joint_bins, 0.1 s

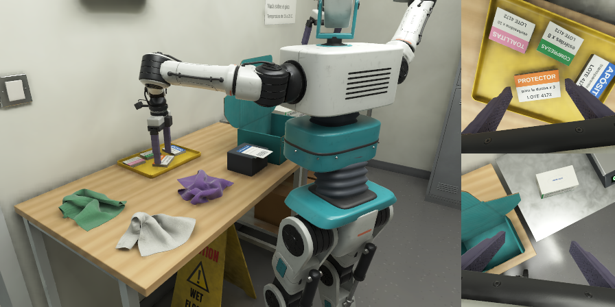R joints -11 136 37 102 124 -81 45, 448 -301 400, 34 -6 -94, -17 -99 0, 128. L joints 101 50 -123 75 104 -69 71, 527 391 36, -1 0 -100, 77 -63 -1, 105. Torso joints 398. Base. Camera -642 752 536, 80 -46 -38, -50 -87 -1

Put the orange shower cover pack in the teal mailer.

128 128 128 128 128 128 128 255 125 127 128 126 128 131 127 209 128 128 128 128
